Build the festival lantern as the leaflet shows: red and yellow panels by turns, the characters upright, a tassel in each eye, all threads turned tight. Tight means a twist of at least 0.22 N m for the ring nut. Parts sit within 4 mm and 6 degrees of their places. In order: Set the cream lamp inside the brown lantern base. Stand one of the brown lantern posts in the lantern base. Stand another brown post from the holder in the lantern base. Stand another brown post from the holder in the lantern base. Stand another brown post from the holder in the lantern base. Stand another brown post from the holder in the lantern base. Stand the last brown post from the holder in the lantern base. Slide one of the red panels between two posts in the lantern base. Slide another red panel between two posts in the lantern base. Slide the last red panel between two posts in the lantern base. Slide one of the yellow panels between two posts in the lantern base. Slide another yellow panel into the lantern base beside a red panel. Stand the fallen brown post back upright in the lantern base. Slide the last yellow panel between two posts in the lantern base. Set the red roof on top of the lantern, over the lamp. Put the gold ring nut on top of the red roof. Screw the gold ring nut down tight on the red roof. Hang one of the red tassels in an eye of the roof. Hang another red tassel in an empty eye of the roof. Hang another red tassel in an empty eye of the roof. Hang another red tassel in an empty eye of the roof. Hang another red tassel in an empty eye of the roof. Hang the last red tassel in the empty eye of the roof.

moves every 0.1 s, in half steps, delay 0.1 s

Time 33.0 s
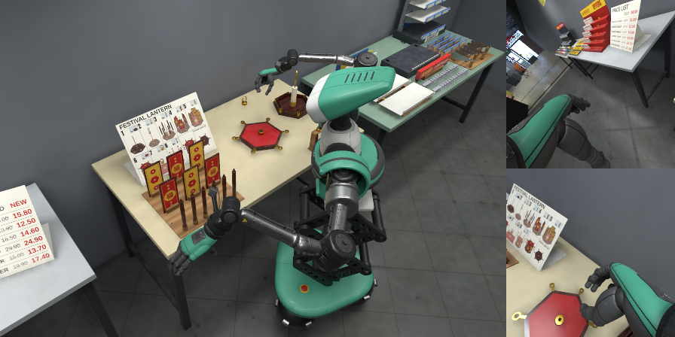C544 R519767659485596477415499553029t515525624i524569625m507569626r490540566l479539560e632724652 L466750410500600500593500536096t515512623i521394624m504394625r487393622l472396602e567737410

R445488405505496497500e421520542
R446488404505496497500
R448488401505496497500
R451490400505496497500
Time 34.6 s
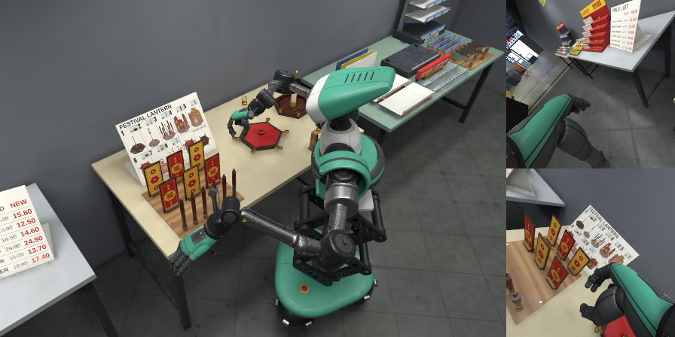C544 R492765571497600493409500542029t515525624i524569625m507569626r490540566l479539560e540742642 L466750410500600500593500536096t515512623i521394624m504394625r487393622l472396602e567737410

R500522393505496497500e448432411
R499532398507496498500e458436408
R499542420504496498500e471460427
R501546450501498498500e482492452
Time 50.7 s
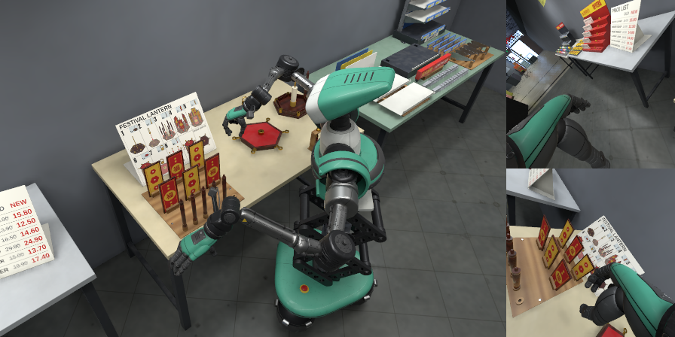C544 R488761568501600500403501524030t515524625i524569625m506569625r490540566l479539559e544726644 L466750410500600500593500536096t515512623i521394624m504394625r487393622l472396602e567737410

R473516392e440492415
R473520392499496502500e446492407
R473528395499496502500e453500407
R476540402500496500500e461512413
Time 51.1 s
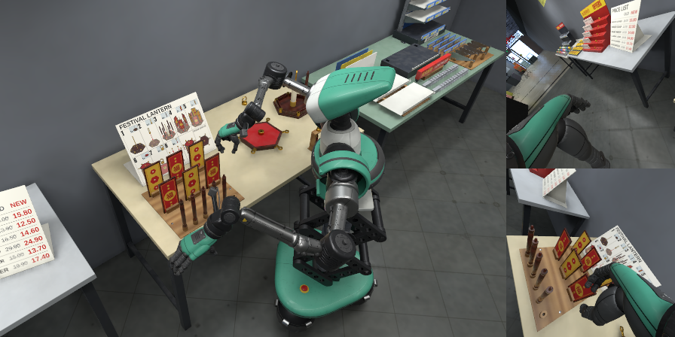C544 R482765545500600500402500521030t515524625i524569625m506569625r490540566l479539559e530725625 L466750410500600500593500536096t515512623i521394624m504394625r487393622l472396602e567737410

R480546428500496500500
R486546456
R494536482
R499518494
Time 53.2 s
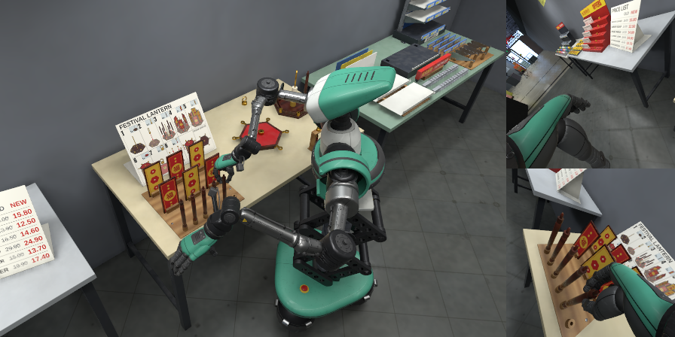C544 R479791531500600500402500519010t515534624i524559626m506560626r490540565l479539558e523735610 L466750410500600500593500536096t515512623i521394624m504394625r487393622l472396602e567737410

R500472500l500501498
R501448506
R506442528499502502500r499501498
R511450554500504500500
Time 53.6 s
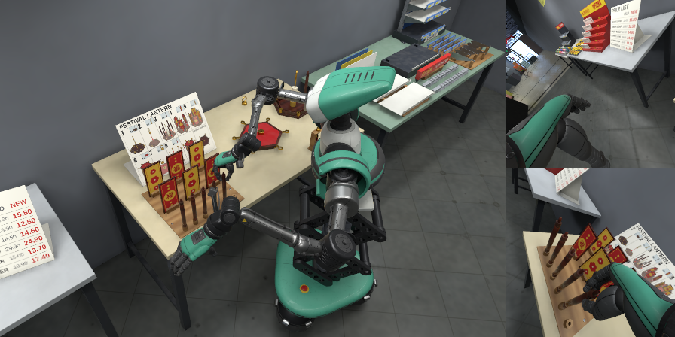C544 R479786531500600500402500519010t515534624i524559626m506560626r490540561l478540555e523733611 L466750410500600500593500536096t515512623i521394624m504394625r487393622l472396602e567737410

R514462582500506500500e528480571
R518472600500508500500e538486584
R520480607500508500500e548494591
R521486609501508498500e556496590
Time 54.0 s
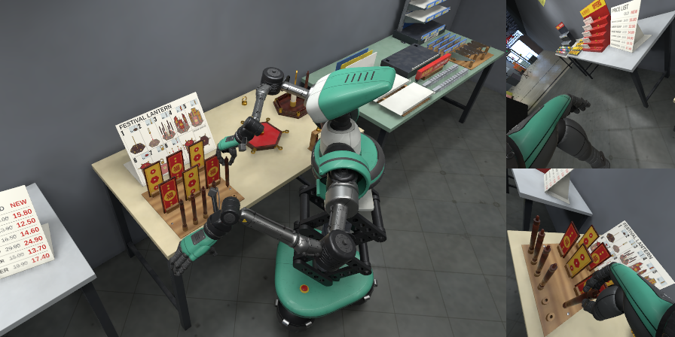C544 R482778547499600500403499523010t515534624i524559626m506560626r490541560l478540555e529730625 L466750410500600500593500536096t515512623i521394624m504394625r487393622l472396602e567737410

R521490609501508498500
R520490607501508498500
R519494609498508499500
R519494609500508500500
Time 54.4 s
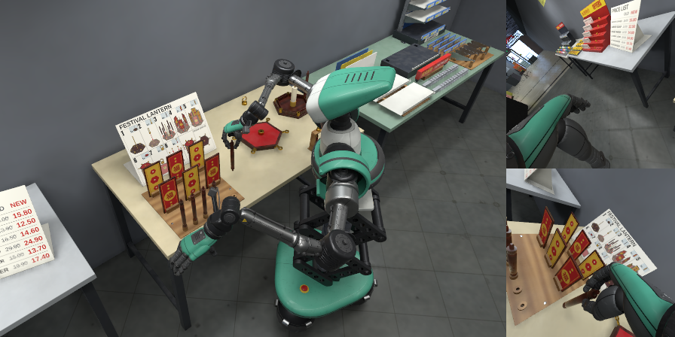C544 R486775567499600500404499528010t515534624i524559626m506560626r490541560l478540555e542730643 L466750410500600500593500536096t515512623i521394624m504394625r487393622l472396602e567737410

R521494609501508498500
R521492609501508498500e592506555
R521494609500510500500
R520494607500510500500
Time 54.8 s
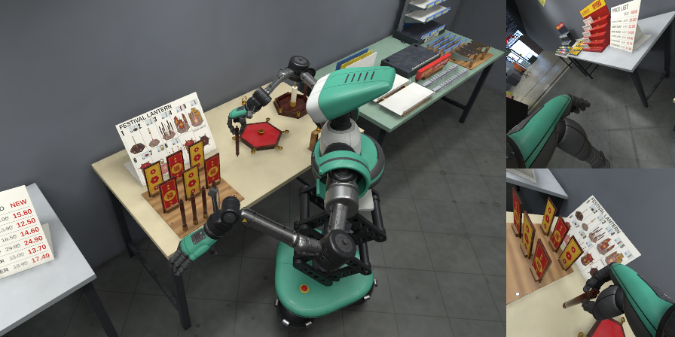C544 R491774594500600500406500535010t515534624i524559626m506560626r490541560l478540555e561733657 L466750410500600500593500536096t515512623i521394624m504394625r487393622l472396602e567737410

R523494607500508500500t502506499i499497499l501500499
R525494607500508500500
R531496606501508498500
R534496603501508498500
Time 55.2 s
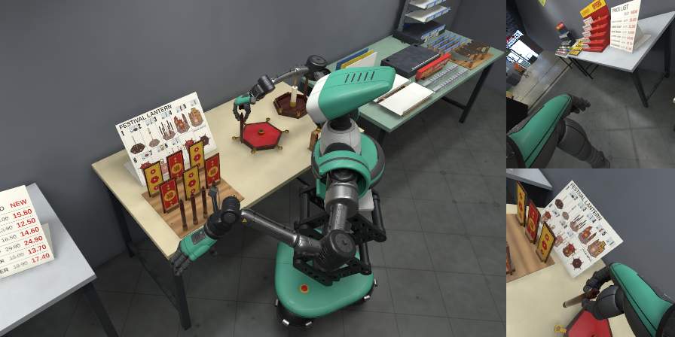C544 R495773614500600499408500540010t516534625i524559626m506560626r490541560l479540554e583737664 L466750410500600500593500536096t515512623i521394624m504394625r487393622l472396602e567737410

R539498602500508500500
R543498600502508501500t500505498
R546498600502508501500e589522491
R549498600500508500500e581526485
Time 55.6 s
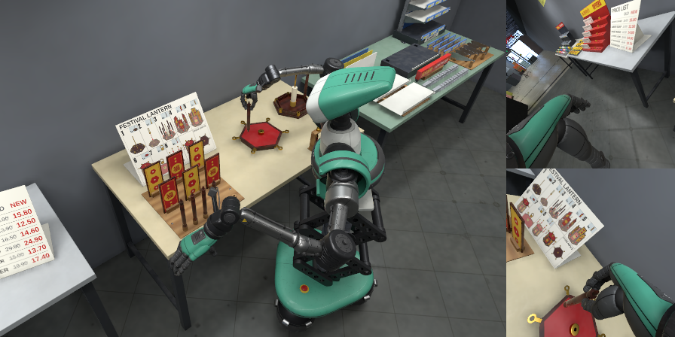C544 R505772639500600500411500546010t516535625i524559626m506560626r490541560l479540554e603740665 L466750410500600500593500536096t515512623i521394624m504394625r487393622l472396602e567737410

R549500600500508500500
R550500598500508500500
R550500598500510500500
R550500598500510500500
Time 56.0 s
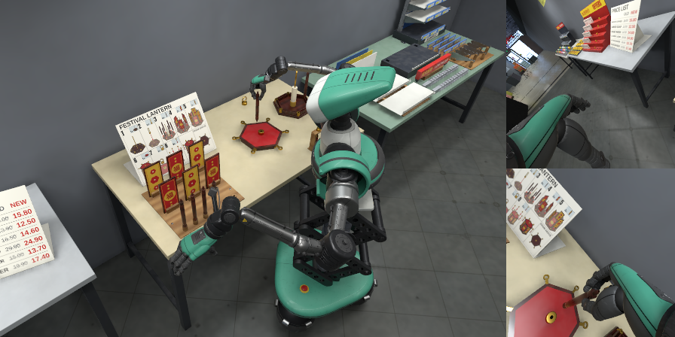C544 R515773660500600500414500551010t516534624i524559626m506560626r490541560l479540554e619744660 L466750410500600500593500536096t515512623i521394624m504394625r487393622l472396602e567737410

R550500598503508500500e542514479
R550500598503508500500e532516482
R552500599500508500500e528512484
R550498601500508500500e523504487
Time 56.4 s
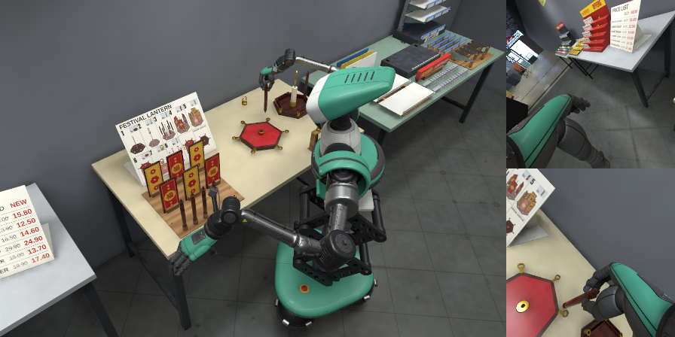C544 R527773680500600500417500556010t516534624i524559626m506560626r490541560l479540554e629747656 L466750410500600500593500536096t515512623i521394624m504394625r487393622l472396602e567737410

R552500599502508501500e515502491
R550500598502508501500e507506495
R552500599500508500500e501504498
R552502599501510498500e496502502
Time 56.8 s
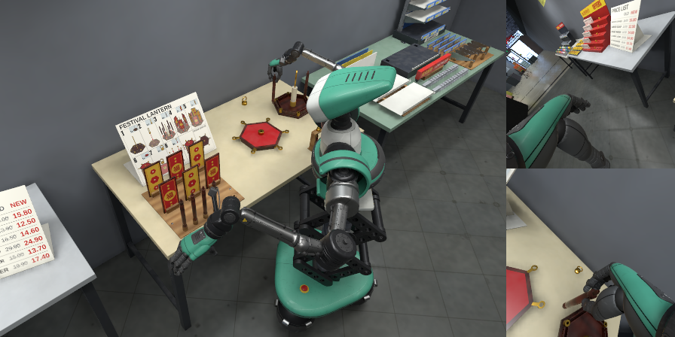C544 R538773701500600500421500561010t516534624i524559626m506560626r490541560l479540554e632748654 L466750410500600500593500536096t515512623i521394624m504394625r487393622l472396602e567736410

R549500600503510500500e489496507
R550500598503508500500e485498509
R552504599502508501500t499505499m500498499
R552510599502508501500
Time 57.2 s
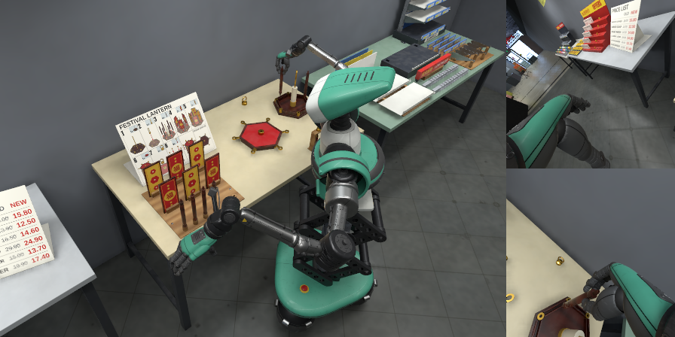C544 R548773720500600500424500565010t516534624i524559626m506560626r490541560l479540554e630748655 L466750410500600500593500536096t515512623i521394624m504394625r487393622l472396602e567737410

R549518597503508500500
R545530589501508498500
R532542563501508498500
R517546534
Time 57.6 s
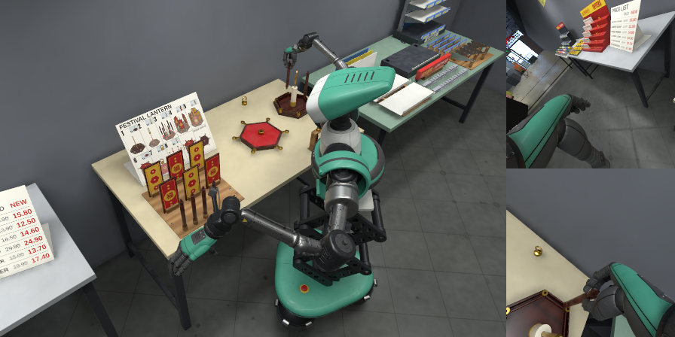C544 R560777742500600499428501570010t515534625i524559626m506560625r490541560l479540554e624746658 L466750410500600500593500536096t515512623i521394624m504394625r487393622l472396602e567737410

R506534512
R500520503
R500508500
hold
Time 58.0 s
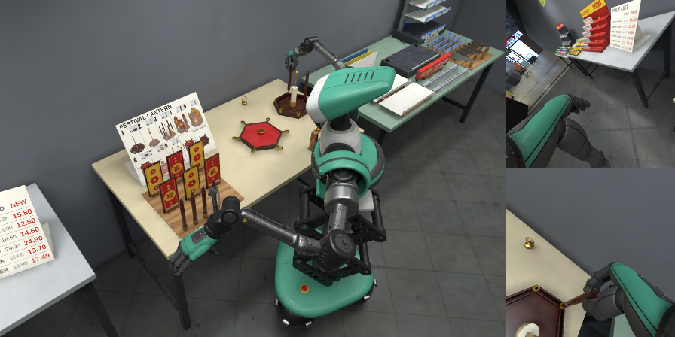C544 R562785747500600500430500571010t515534625i524559626m506560625r490541560l479540554e622747659 L466750410500600500593500536096t515512623i521394624m504394625r487393622l472396602e567737410

hold
hold
hold
R500506500
R500514500
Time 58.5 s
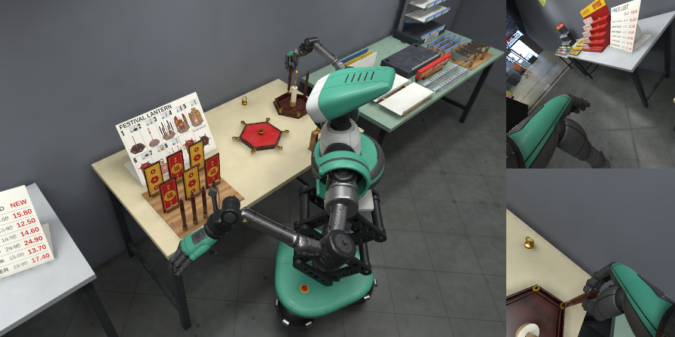C544 R562785747500600500430500571010t515534625i524559626m506560625r490541560l479540554e623747659 L466750410500600500593500536096t515512623i521394624m504394625r487393622l472396602e567737410

R500518500
R500516500499500502500
R501512498
R500508500
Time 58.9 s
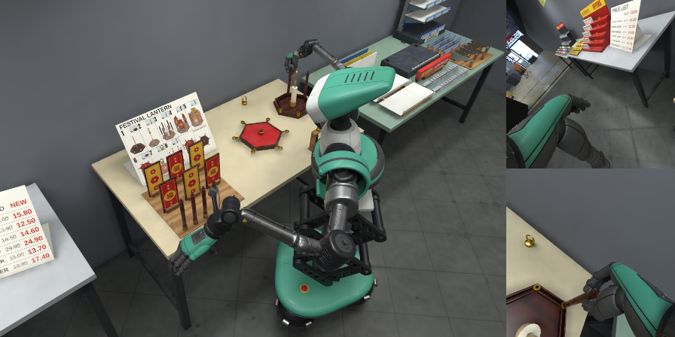C544 R562789747500600500430500571010t515534625i524559626m506560625r490541560l479540554e623747659 L466750410500600500593500536096t515512623i521394624m504394625r487393622l472396602e567737410

hold
hold
Rt501505499
hold
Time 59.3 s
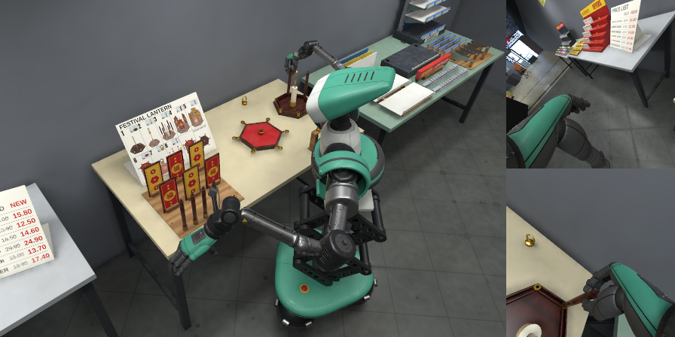C544 R562790747500600500430500571010t515534625i524559626m506560625r490541560l479540554e623748659 L466750410500600500593500536096t515512623i521394624m504394625r487393622l472396602e567737410

hold
R501502498
R501504498t501504499i500498499m500498499
Rt500501500i500499500m500499500
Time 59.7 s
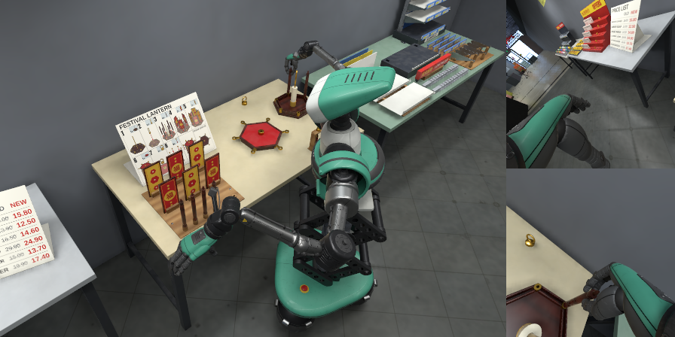C544 R562790746500600500430500571010t515534625i524559626m506560625r490541560l479540554e623748659 L466750410500600500593500536096t515512623i521394624m504394625r487393622l472396602e567737410

Rt500499500i500501500m500501500
Rt500499500i500501500m500502500
Rt500498500i500502500m500502500
Rt500498500i500503500m500503500
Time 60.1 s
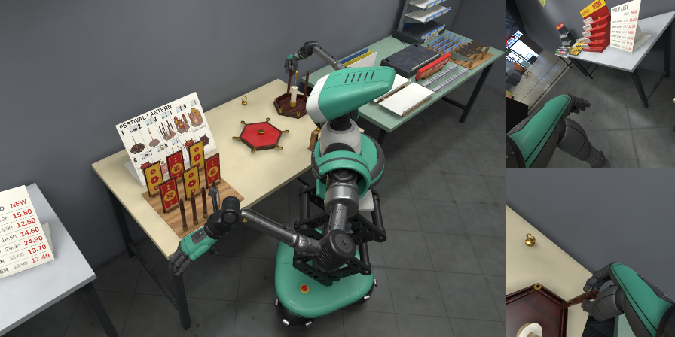C544 R562790746500600500430500571013t515533625i524561626m506561626r490541560l479540554e623748659 L466750410500600500593500536096t515512623i521394624m504394625r487393622l472396602e567737410

Rt500494500i500506500m500505500r500500501l500500501
Rt500492500i500508500m500507500r500499503l500499502
Rr500498503l500499504
Rr500499503l501499504
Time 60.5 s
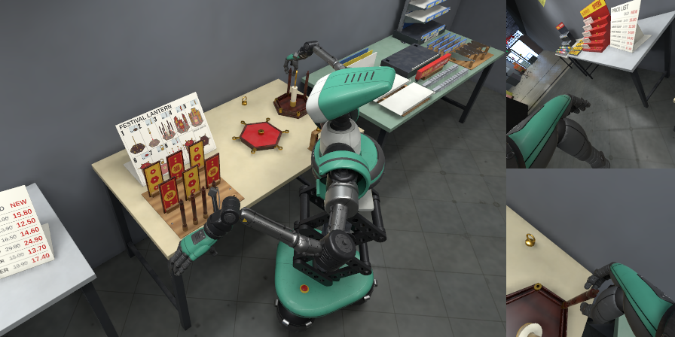C544 R562790746500600500430500571027t515526625i524568626m506568626r490540562l478539556e623748659 L466750410500600500593500536096t515512623i521394624m504394625r487393622l472396602e567737410

Rl501500502
Rr500500502l500500502
Rl500500501
Rr500500502
Rr500501501
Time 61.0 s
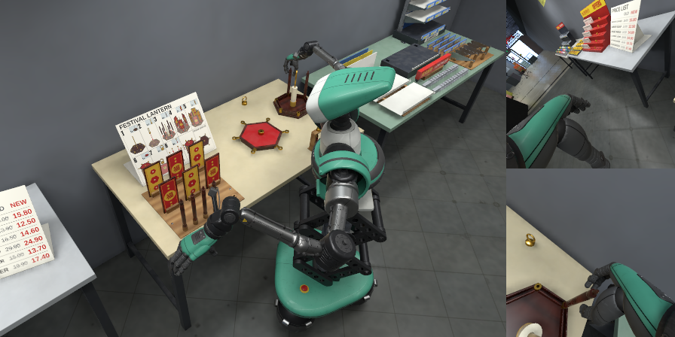C544 R562790746500600500430500571031t515524625i524570626m506569626r490539565l478539559e623748659 L466750410500600500593500536096t515512623i521394624m504394625r487393622l472396602e567737410

hold
R500494500
R500464500
R497434495e496496505
R479428471500496500500
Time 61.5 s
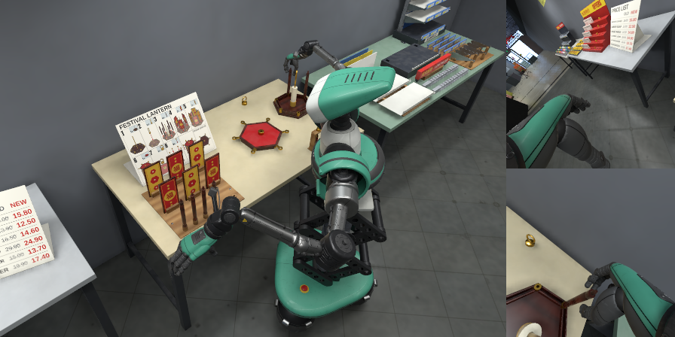C544 R562787747500600499430500571031t515524625i524570626m506569626r490540566l478539559e623747659 L466750410500600500593500536096t515512623i521394624m504394625r487393622l472396602e567737410

R462442442500494500500
R450462418501492498500
R446478404500492500500
R447488400498490499500
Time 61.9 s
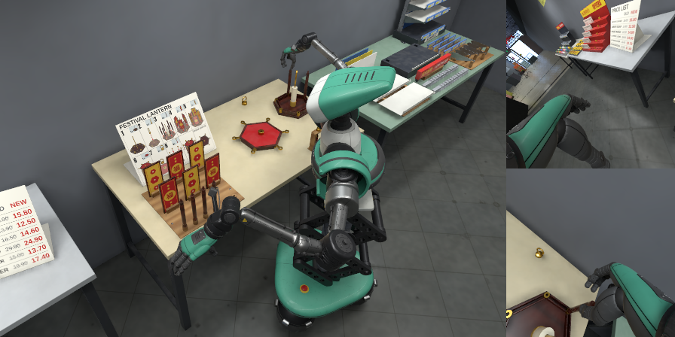C544 R555775736500600500427500569031t515524625i524570626m506569626r490540566l478539559e626747657 L466750410500600500593500536096t515512623i521394624m504394625r487393622l472396602e567737410

R449490396497490500500e519508489
R449492396497490500500e515506491
R448492395497490500500e509502495
R448492395497490500500e504498498
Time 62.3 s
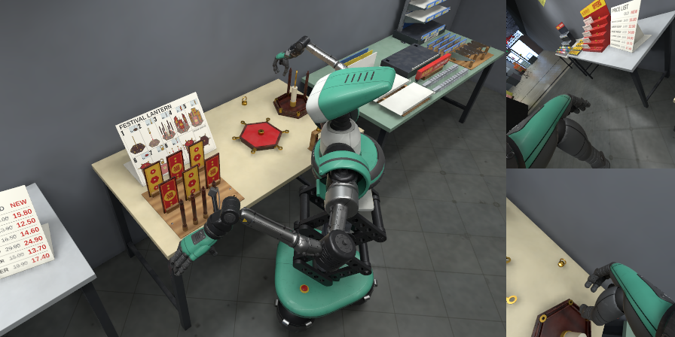C544 R544773715500600500423500564031t515524625i524570626m506569626r490540566l478539559e631748655 L466750410500600500593500536096t515512623i521394624m504394625r487393622l472396602e567737410

R449494396499490502500e500498500
R450496395498490499500e491502505
R449494396498490499500
R449492396499490502500
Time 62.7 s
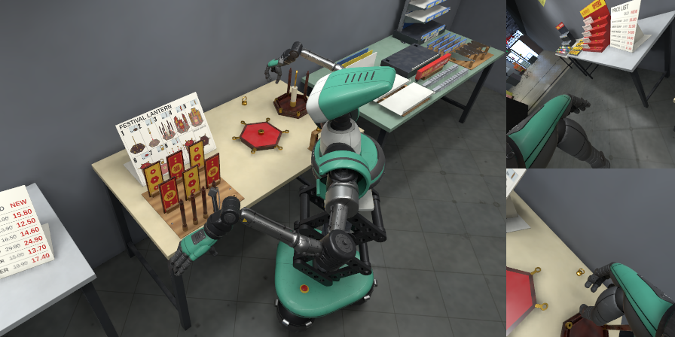C544 R533771693500600500419500558031t515524625i524570626m506569626r490540566l478539559e631747655 L466750410500600500593500536096t515512623i521394624m504394625r487393622l472396602e567737410

R451494398497490500500
R451492398498490499500
R451492398500490500500e453490521
R451494398500490500500e444494522
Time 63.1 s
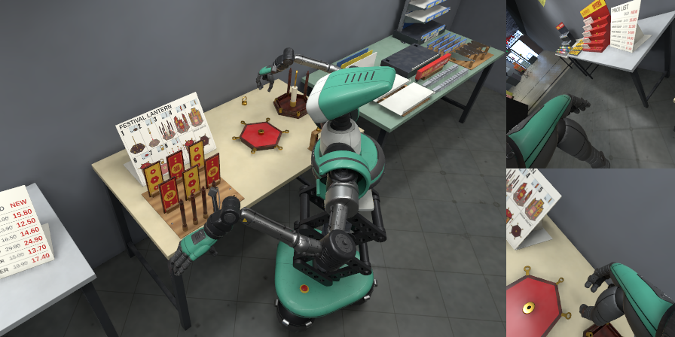C544 R522770671500600500415500552031t515524625i524570626m506569626r490540566l478539559e625745658 L466750410500600500593500536096t515512623i521394624m504394625r487393622l472396602e567737410

R451494398498490499500
R452492399498490499500
R454494397500490500500
R455494396499490502500
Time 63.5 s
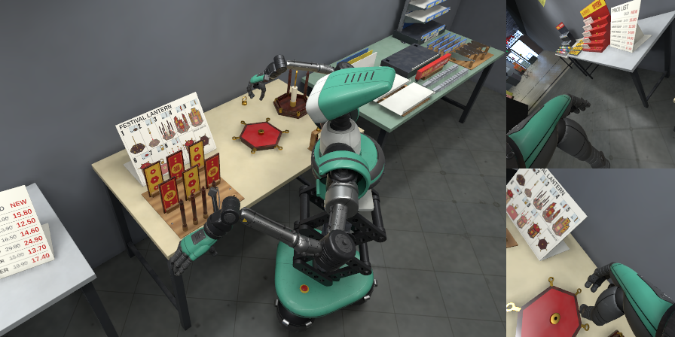C544 R511768650500600500411500546031t515524625i524570626m506569626r490540566l478539559e612742663 L466750410500600500593500536096t515512623i521394624m504394625r487393622l472396602e567737410

R455494396499490502500
R458494395500490500500
R460496395500490500500
R463498392500492500500e396478490
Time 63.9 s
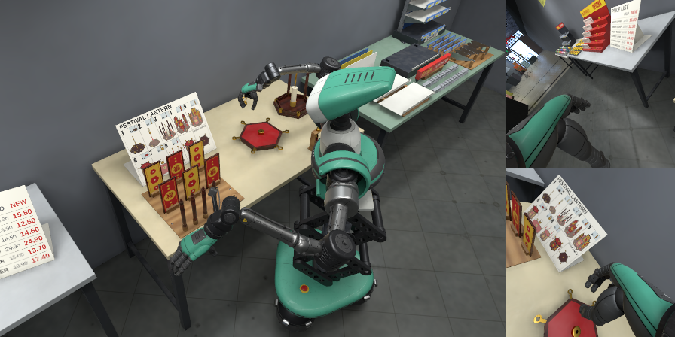C544 R501767627500600500408500540031t515524625i524570626m506569626r490540566l478539559e593738665 L466750410500600500593500536096t515512623i521394624m504394625r487393622l472396602e567737410

R466498392500492500500e395472478
R467498393500490500500
R469500394498490499500
R469500391500490500500
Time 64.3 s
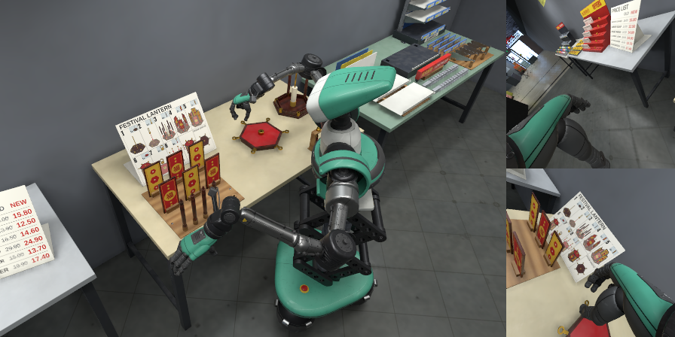C544 R493767604500600500406500533031t515524625i524570626m506569626r490540566l478539559e571733661 L466750410500600500593500536096t515512623i521394624m504394625r487393622l472396602e567736410

R469498391500490500500e404478445
R469498391499490502500
R469498391499490502500
R469498391499490502500
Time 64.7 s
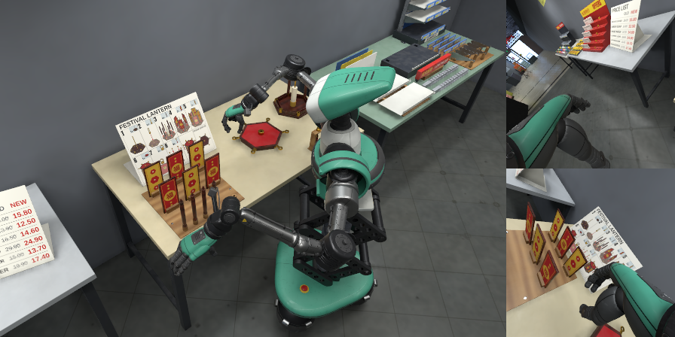C544 R486767581500600500404500527031t515524625i524570626m506569626r490540566l478539559e550729650 L466750410500600500593500536096t515512623i521394624m504394625r487393622l472396602e567737410

R469500391500492500500e428488420
R470500390500492500500e436484414
R470500390499490502500e444488410
R469502391499490502500e451494408
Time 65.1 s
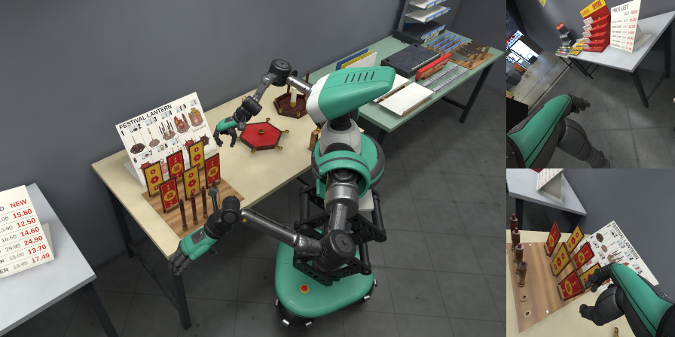C544 R479767558501600500402501520031t515524625i524570626m506569626r490540566l478539559e534726633 L466750410500600500593500536096t515512623i521394624m504394625r487393622l472396602e567737410

R469506391499490502500e457498405
R467514393499490502500e465504406
R470524400499490502500e472512412
R480538426499492502500e480518431
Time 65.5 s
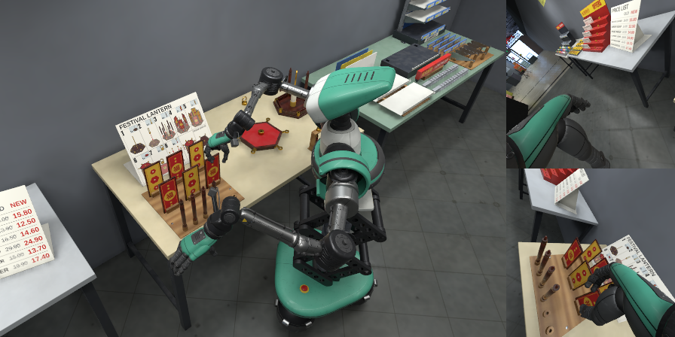C544 R472768534501600500401501513031t515524625i524570626m506569626r490540566l478539559e525726613 L466750410500600500593500536096t515512623i521394624m504394625r487393622l472396602e567737410

R487544454e490520461
R492532481
R498520496
hold
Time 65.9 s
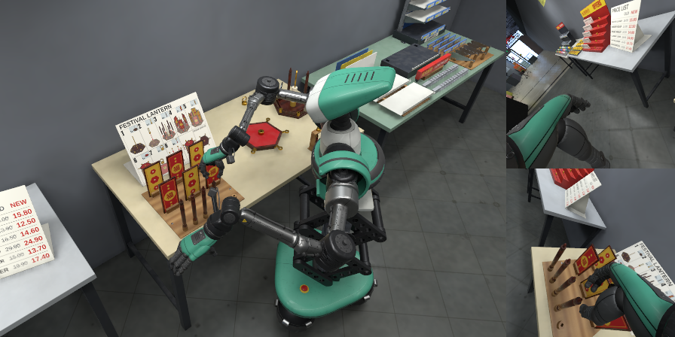C544 R469776523501600500400501510031t515524625i524570626m506569626r490540566l478539559e522729602 L466750410500600500593500536096t515512623i521394624m504394625r487393622l472396602e567737410

hold
hold
R502518501
R503536500
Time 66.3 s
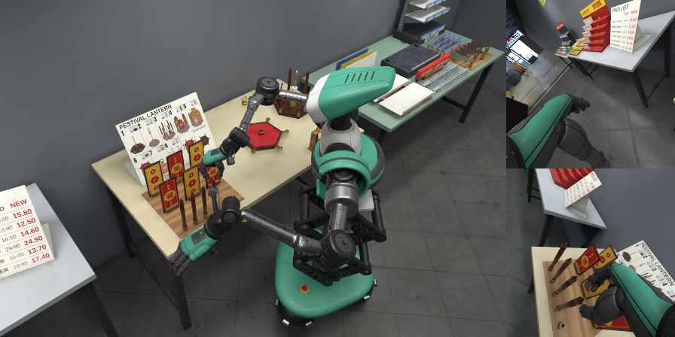C544 R469777523500600500400500510031t515524625i524570626m506569626r490540566l478539559e522730602 L466750410500600500593500536096t515512623i521394624m504394625r487393622l472396602e567737410

R503548500
R502546501t500505500i500495500m500496500
R502544501t500511500i500490500m500491500
R500538500t500506499i500494499m500496499
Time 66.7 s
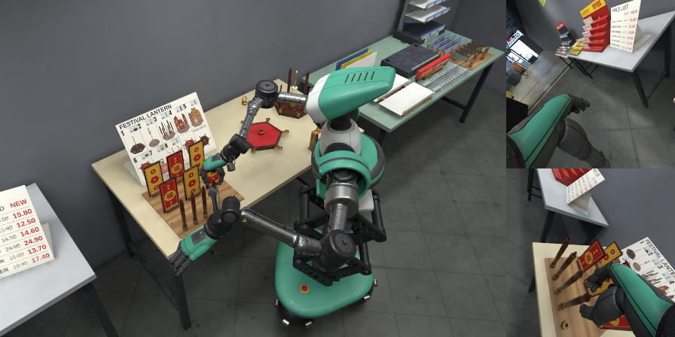C544 R469786523500600500400500510029t515525625i524569626m506569626r490540566l478539559e521734602 L466750410500600500593500536096t515512623i521394624m504394625r487393622l472396602e567737410

R503524500t500507498i499496499m500496499r500500499l501501499e500504500
R502508501t500503500i500496500m500497500r500500501l501500500
R500498500m500496500r500500501
Rt500497500i500496500m500495500l500500501
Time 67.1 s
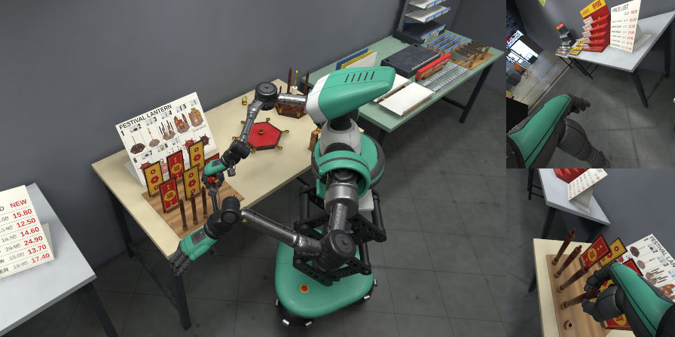C544 R469792523500600500400500510013t515534624i524561625m506562625r490540565l479539559e521736602 L466750410500600500593500536096t515512623i521394624m504394625r487393622l472396602e567737410

Rt500503498i499499499m500499499r500500499
Rt500506498r500500497l500500498
R500494500t500507498i500499499
R500472500t500505499i500497499m500499500r500500497l501500497
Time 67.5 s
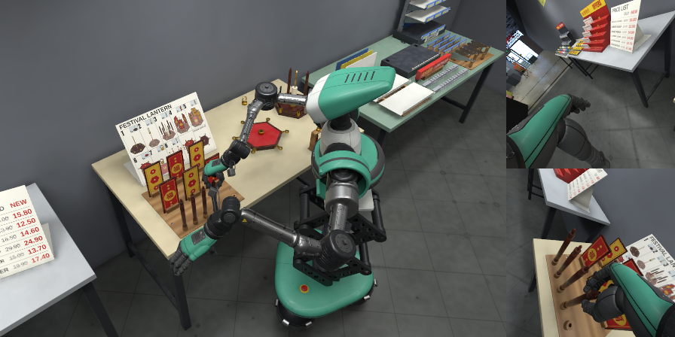C544 R469791523500600500400500510011t515533624i523558625m506560625r490540566l479539560e521736602 L466750410500600500593500536096t515512623i521394624m504394625r487393622l472396602e567737410

R502448504m500497499r500500497l501500497
R509444527
R516452554r500501498l500501498
R522464581e521482577
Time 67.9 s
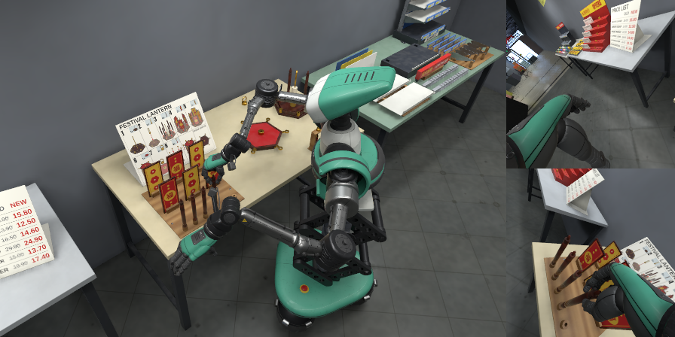C544 R470783524500600500400500509010t515534624i524558625m506560625r490540561l479539555e522733605 L466750410500600500593500536096t515512623i521394624m504394625r487393622l472396602e567737410

R527472598e531484593
R528482606500502500500e540490598
R530488608e549496597
R531492609501502498500
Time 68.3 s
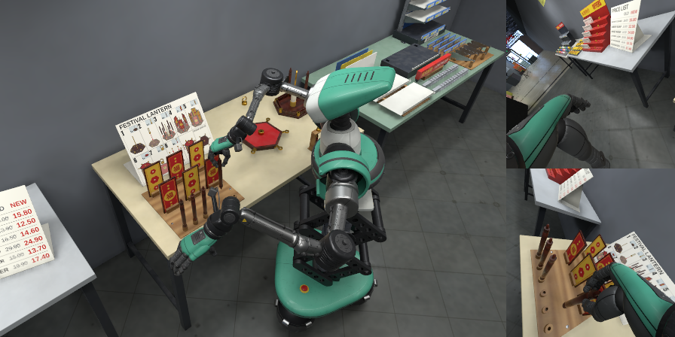C544 R475777544499600499401499510010t515534624i524558625m506560625r490541560l479540554e528730623 L466750410500600500593500536096t515512623i521394624m504394625r487393622l472396602e567737410

R531494606
R530496608
R530496608500502497500
R530496608e589506578
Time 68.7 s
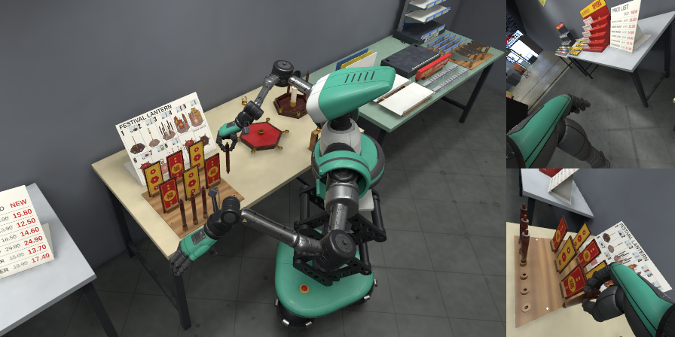C544 R481776563499600500401499511010t515534624i524558625m506560625r490541560l479540554e542731643 L466750410500600500593500536096t515512623i521394624m504394625r487393622l472396602e567737410

R530496605e594508569
R530496605500502500500e598512560
R531496606e604516552
R531496606e608518544
